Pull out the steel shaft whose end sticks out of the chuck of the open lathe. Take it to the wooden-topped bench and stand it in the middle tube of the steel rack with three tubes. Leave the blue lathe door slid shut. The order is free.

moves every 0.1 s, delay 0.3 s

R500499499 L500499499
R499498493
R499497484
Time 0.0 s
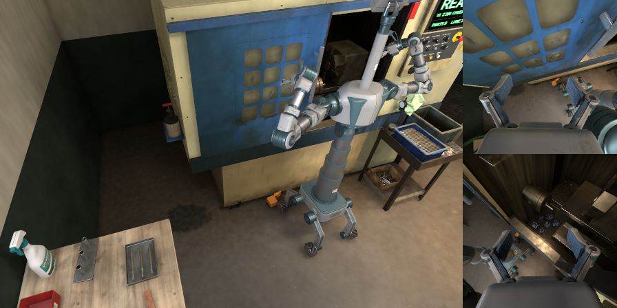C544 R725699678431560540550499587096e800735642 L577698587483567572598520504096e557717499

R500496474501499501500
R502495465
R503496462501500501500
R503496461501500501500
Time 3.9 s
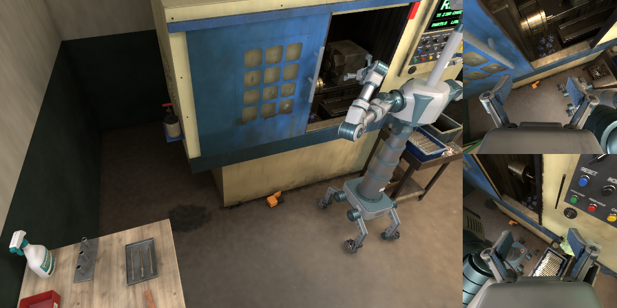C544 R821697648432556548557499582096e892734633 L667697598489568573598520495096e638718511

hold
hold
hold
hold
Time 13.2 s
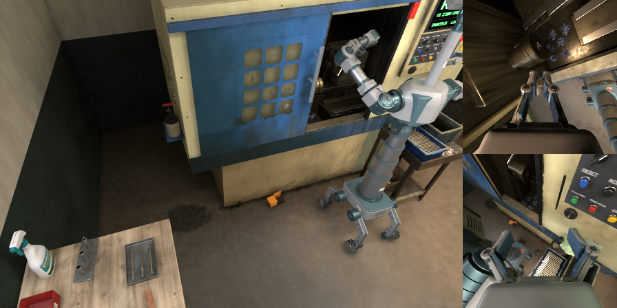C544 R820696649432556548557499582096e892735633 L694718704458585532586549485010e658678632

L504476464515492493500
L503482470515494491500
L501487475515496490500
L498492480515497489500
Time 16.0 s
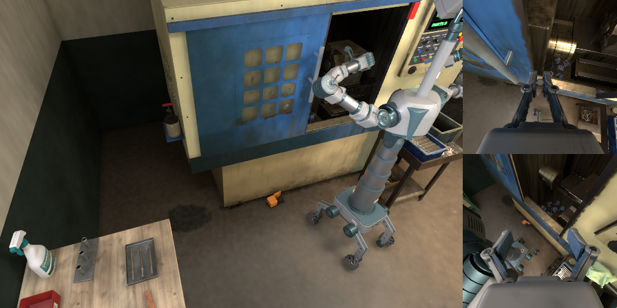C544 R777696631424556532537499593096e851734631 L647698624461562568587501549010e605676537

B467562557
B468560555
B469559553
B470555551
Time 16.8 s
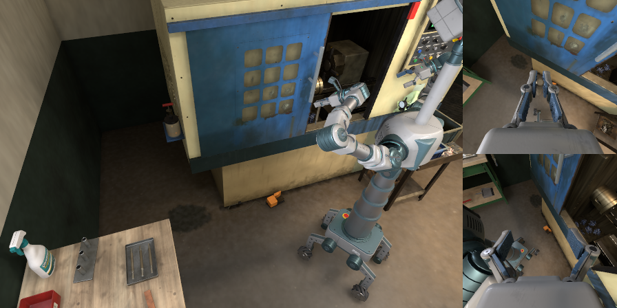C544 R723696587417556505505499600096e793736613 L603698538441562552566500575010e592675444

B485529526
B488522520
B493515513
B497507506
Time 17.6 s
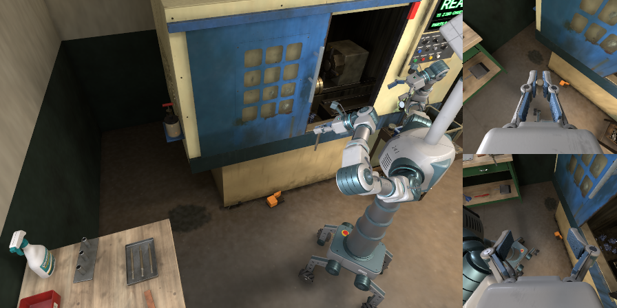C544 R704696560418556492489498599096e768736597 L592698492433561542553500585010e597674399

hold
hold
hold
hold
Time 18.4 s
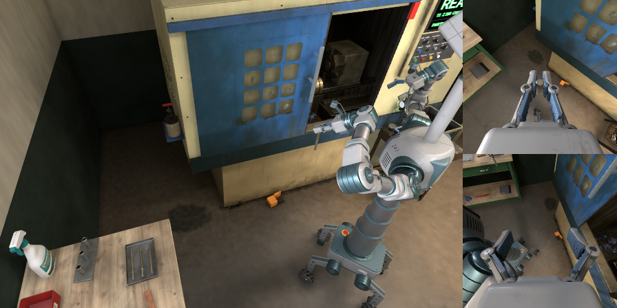C544 R704696561418556492489499599096e768735597 L592698493433562541553501585010e597675398

R475480520498510494500
R469477525498512494500
R467477528498512496500
R466477529498512498500
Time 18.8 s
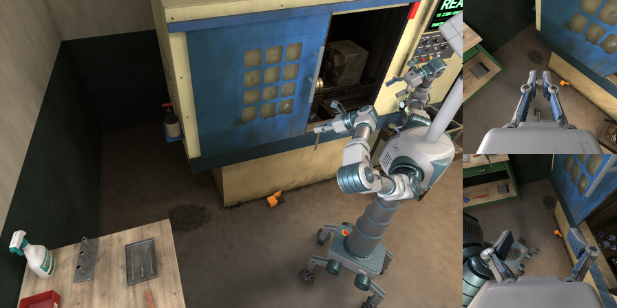C544 R700693565420559495494500600096e769729597 L593698493433562541553501585010e597675398

R466478530498512499500
R466479530499511500494
R465479530499511501500
R464479530500512502491
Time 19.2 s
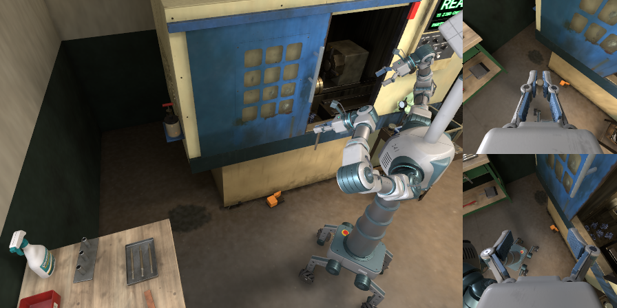C544 R688685576424565504509504600096e770711597 L593698493433562541553501585010e597675398

R464480529500512502500e482467498
R463480528500512501495
R462480528501513501500
R462480527502514500495
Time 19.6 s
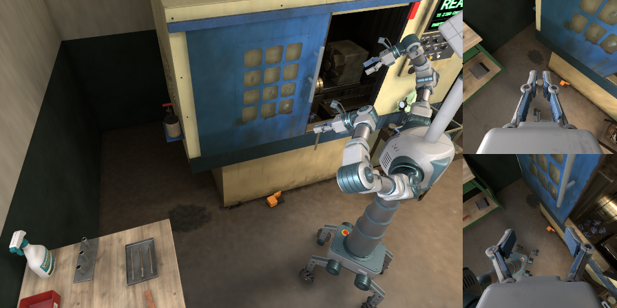C544 R672677590427567514525506597088e766694596 L593698493433562541553501585010e597675398

R462480525502514500500
R461480524502515499496e462465489
R461481524502516499500e456467488
R461481522503516499500e453469485
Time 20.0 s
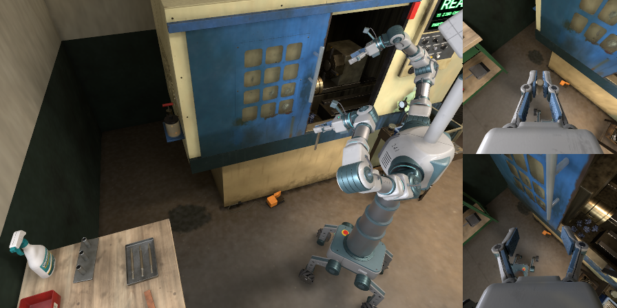C544 R656670603431567527542506591078e755678593 L593698494433562541553501585010e597674398

R467483518503514499500
R475486513503511499500
R487491506
R497496501501502501500
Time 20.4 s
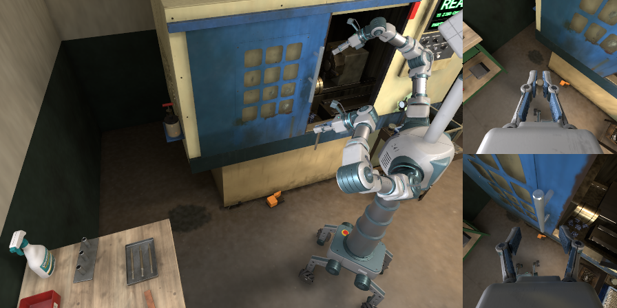C544 R636661616443569545564502577070e737663587 L592698493433562541553501585010e597675398

hold
hold
hold
hold
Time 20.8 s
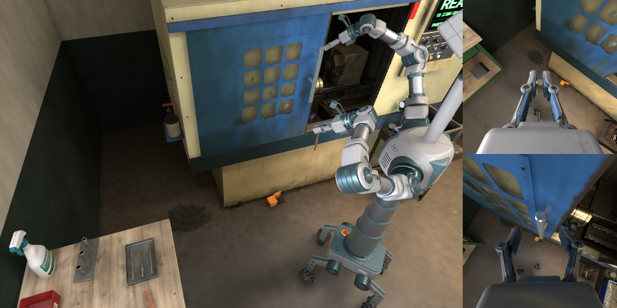C544 R629658620449569552571500570070e727658583 L592698493433562542553500585010e597674398

R501498498
hold
hold
hold
R495508505501500500490
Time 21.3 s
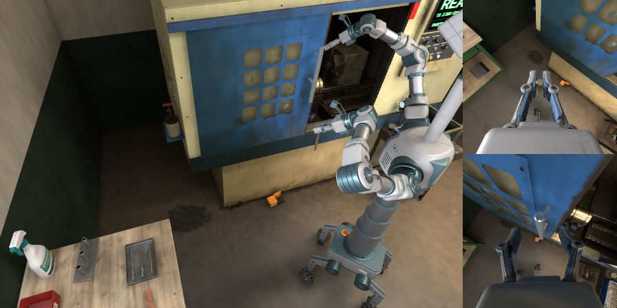C544 R629658620449568552571500570070e728658583 L592698493433562541553501585010e597674398

R488517512
R486521516
R486520515500501501485
R490516511
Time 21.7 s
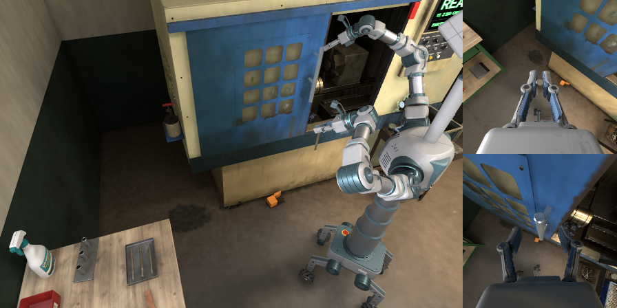C544 R628661621449568552571499570062e727659584 L593698493433562542553501585010e597674398

R494510507
R498505503
hold
hold
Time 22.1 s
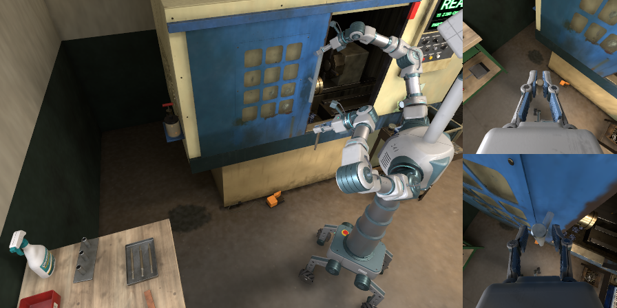C544 R622669628449568553572500570045e724661586 L592698493433562541553501585010e597675398

R501497498500500500471
hold
hold
hold
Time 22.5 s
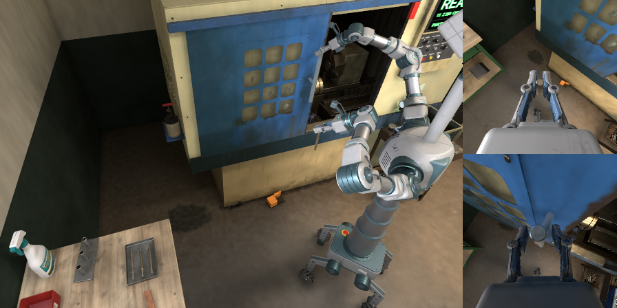C544 R621670629449568553572500570045e723662587 L592698493433562541553501585010e597674398

hold
hold
R503499500
R511499502e504505505
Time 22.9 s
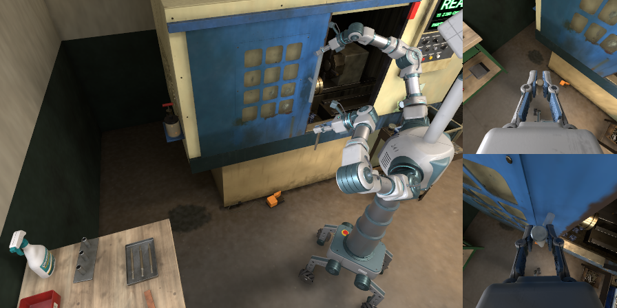C544 R621670628449568553572500570024e723662587 L592698493433562541553501585010e597674398

R522499506500502500500
R540499512500504500500
R557499517500506499500
R567499520499507499500
R568499521499508499500
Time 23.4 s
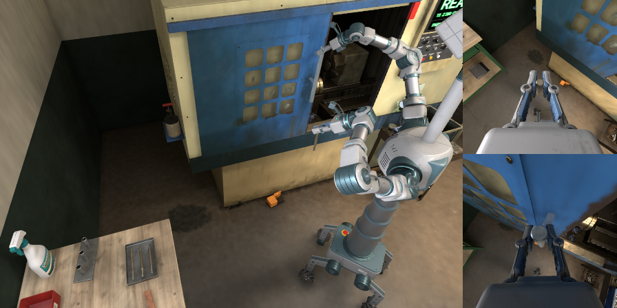C544 R624670629448567553572500570024e726663588 L590699493433562542553500585010e597674398

R565499520499508499500e528515505
R559499519499508499500e525516505
R555499518500508499500e523516503
R552499517500508499500e522517503
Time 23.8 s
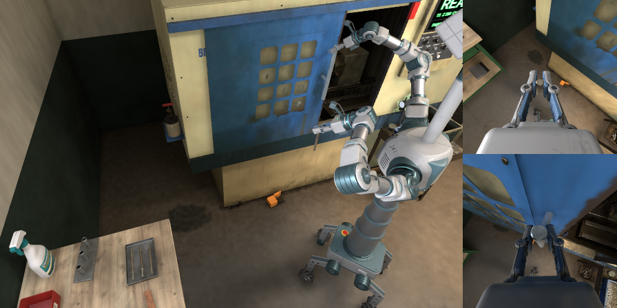C544 R647670636452567557577500564024e742669591 L592698493433562542553500585010e597674399

R552499517500508500500
R554499517500508500500
R557499518499508499500
R559499518499507499500
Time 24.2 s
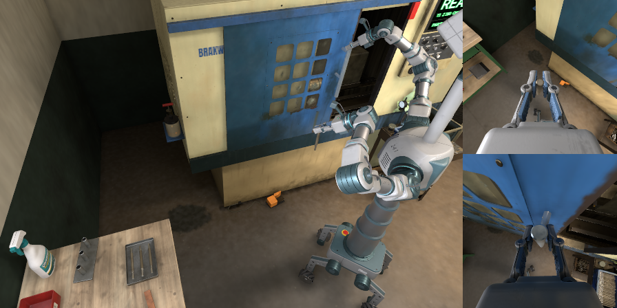C544 R666670642457568560581500558024e755678593 L592698493433562542553500585010e597674398

R559499518500507500500
R559499518500508500500
R558499518500508500500
R557499518500508500500
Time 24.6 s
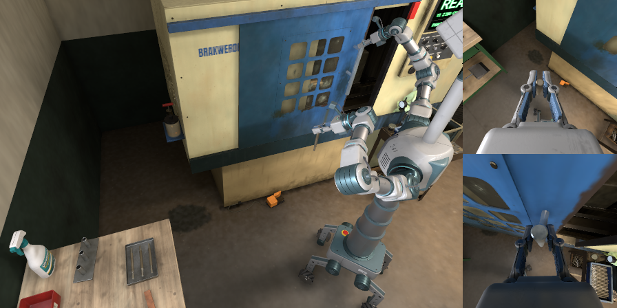C544 R689670649462568563586500551024e764687594 L591699493433562542553500585010e597674398

R557499518500508500500
R556499518500508500500
R556499518500508500500
R556499518500508500500
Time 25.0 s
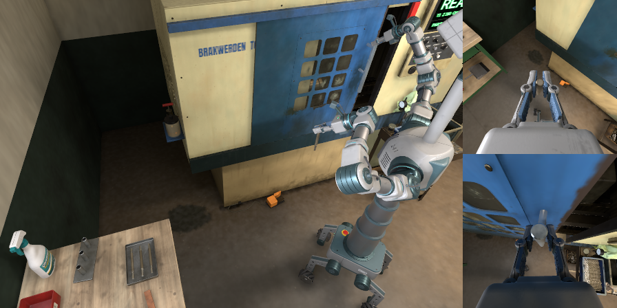C544 R711670656467568566590500544024e769697595 L592699493433562542553500585010e597674398

R552499517500508500500
R547500515501508500500
R538500512501507500500
R530500510
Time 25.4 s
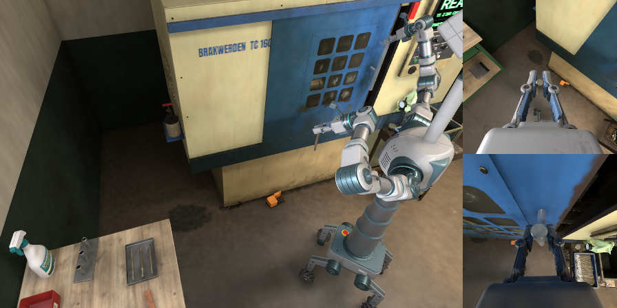C544 R732670663472568568593500537025e771702595 L592699493433562542553500585010e597674398

R522500508500505500500
R517500506
R514500505
R512500504
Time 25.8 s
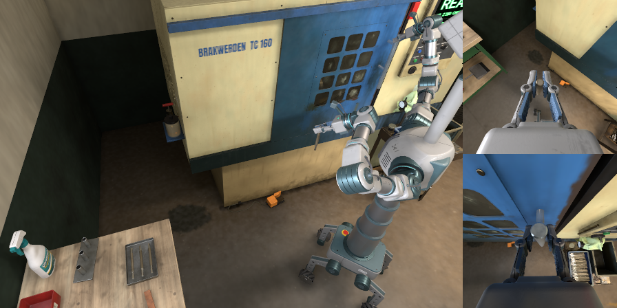C544 R745670666475568570594500533025e772704595 L592698493433562542553500585010e597674398

R513500504
R514500505
R515500505
hold
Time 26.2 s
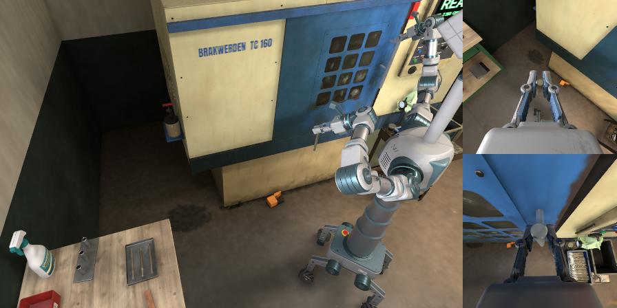C544 R748670668477568570595500531024e772704595 L591699492433562542553500585010e597674398

hold
R511500504500502499530
R508499502500502499540
R508493495500502500540
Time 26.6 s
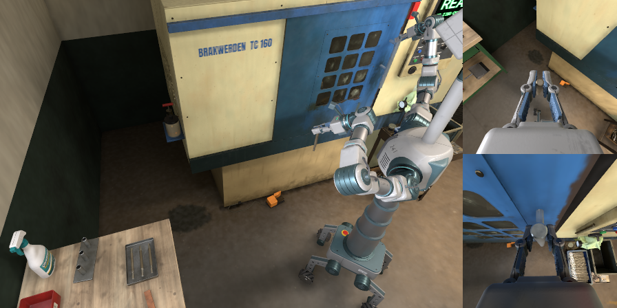C544 R748670668477568570595500531024e772704595 L591699492433562542553500585010e597674398

R505485486500501500536
R503477475e501488496
R501472467501500499516
R490475460502498500500e506490493
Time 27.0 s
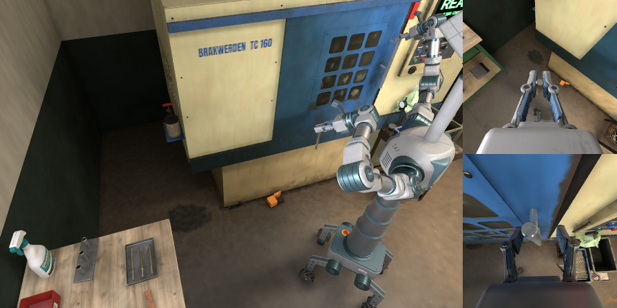C544 R752669667478568570596501529071e773703594 L594698494433561541553501585010e597674399

R478483457502496501500e512495490
R471494459501493501500e513500490
R467502461500489501500e511504493
R463507463499486501500e507508497
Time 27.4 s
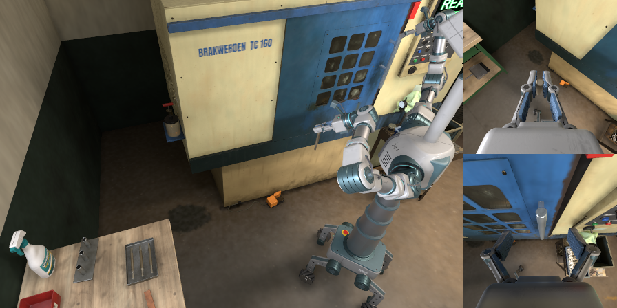C544 R750660656478567571595500530096e774698592 L593698494433562541553501585010e597675397

R462510463499484501500e503508500
R461513464498483501500e502509501
R461513463498482502500e504508499
R464513460499482501500e506507497
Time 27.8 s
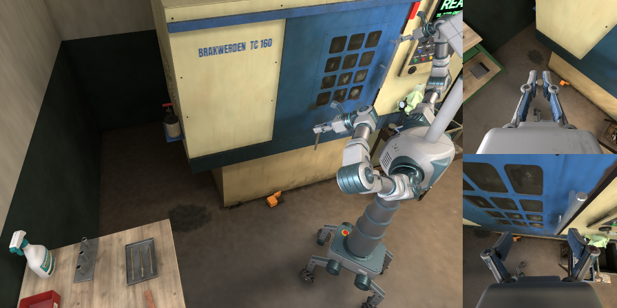C544 R734661636465565567589500546096e779699588 L592698493433562541553501585010e597675398

R469513456500483500500e508503494
R473515454500484499500e509503493
R475520455499484498500e510506493
R478520463498485498500e511504491
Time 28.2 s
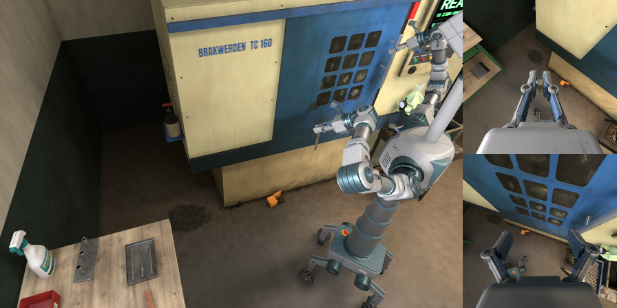C544 R717667620450566556575501566096e781702588 L593698494433562541553501585010e597675398

R482517471498487498500e511503491
R489511482498491499500e507502494
Re503502498
hold
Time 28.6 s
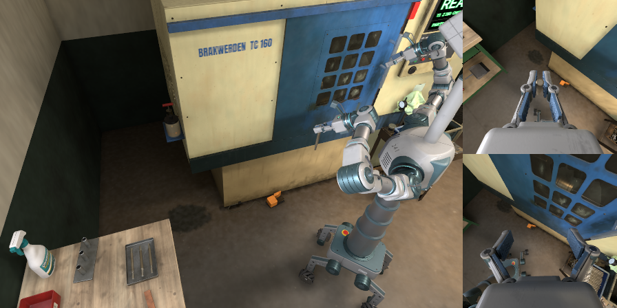C544 R708675605442567546561499579096e786703584 L593698493433562541553501585010e597675398

hold
hold
hold
R500498497
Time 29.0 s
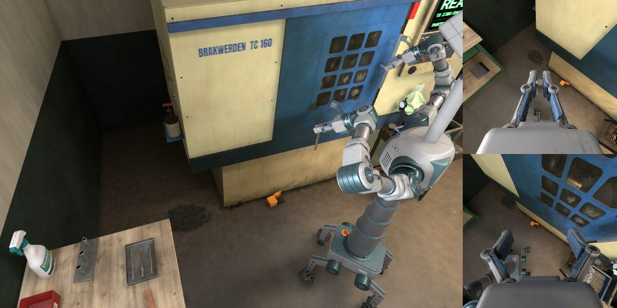C544 R705678601439568540555500584096e788703582 L593698493433562541553501585010e597675398

hold
R500498497
R500498498
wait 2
B501501500
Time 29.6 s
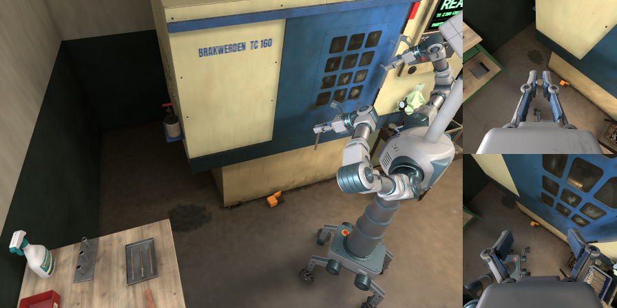C544 R705678600439568540555500584096e788703582 L593698493433562541553501585010e597675398

B504503501
B509505503
B515507506
B521510508
B526514509
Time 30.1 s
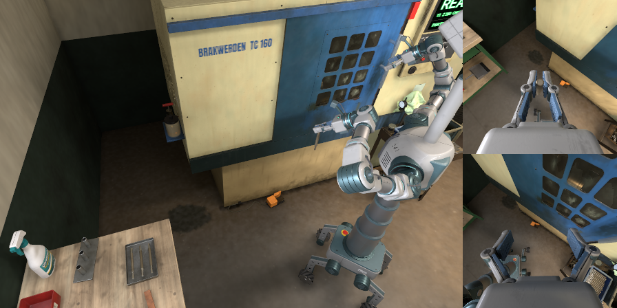C544 R704678601439568540554500584096e786703582 L592698493433561541553501585010e596675398

B530517510
B535518512
B541521514
B544523516
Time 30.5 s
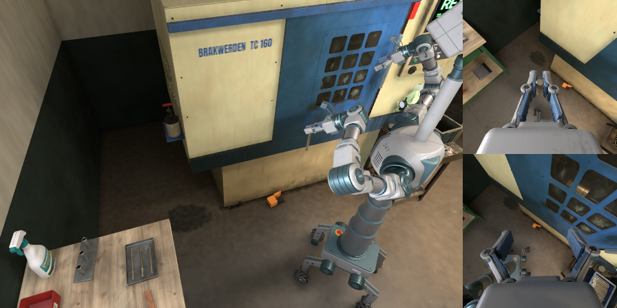C544 R689678602438569538552500585096e774702585 L580698492432562539551501586010e588675396

B548525517
B552527518
B554528519
B557530521
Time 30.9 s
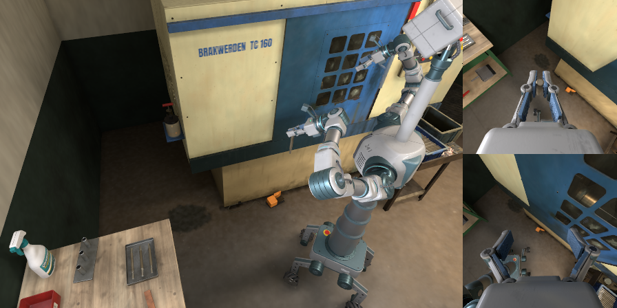C544 R667678602437568536549500587096e750702589 L562698488430562537547501588010e572675392

B559531521
B561533522
B563534523
B564534523
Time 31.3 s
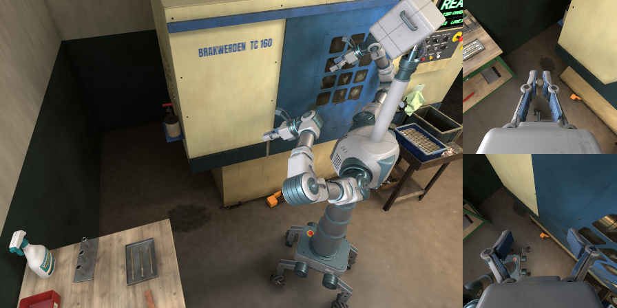C544 R632678601435569532544500590096e716702593 L534698481428562533542501591010e550675386

B564533522
B565534523
B563534523
B562533522
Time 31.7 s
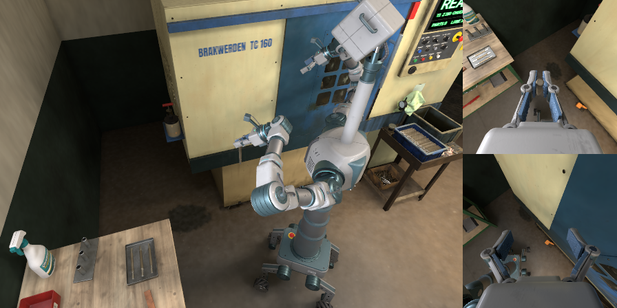C544 R587678597432569527537500593096e677702595 L498698470426562527535501594010e525675378

B561532521
B560532521
B557530520
B553528519
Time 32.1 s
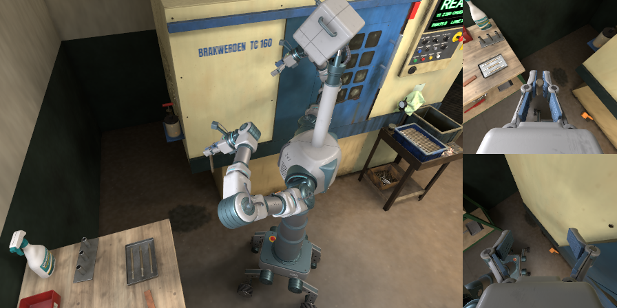C544 R547678590431569522530500595096e637703595 L467698457424562522528501596010e501675368

B550526518
B547525517
R503498499 B543522515
B539520514
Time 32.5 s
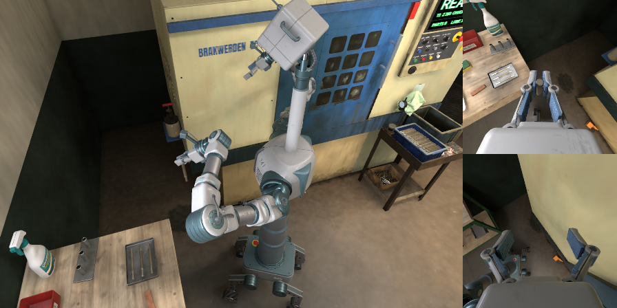C544 R516678583430569518525500597096e601703592 L443699446423562518523500597010e479675357

B534518512
B529515510
B524512508
B519510507
